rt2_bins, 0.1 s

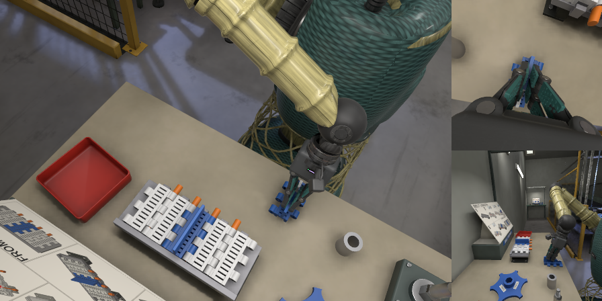R 485 122 49, 34 5 -94, 14 -99 0, 6. Camera 837 137 762, -42 -25 -87, -63 77 8

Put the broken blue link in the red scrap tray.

0 128 128 138 128 128 128 254
